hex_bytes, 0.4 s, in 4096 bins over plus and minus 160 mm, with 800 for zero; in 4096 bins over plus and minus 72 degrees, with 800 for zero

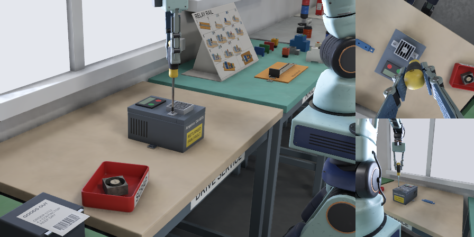R -4 318 1289, 4 100 1, 27 0 -96, 31. Base. Camera 593, 1 36 93, 100 -3 0

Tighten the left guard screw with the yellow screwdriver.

8058077B480780173FD66800800800
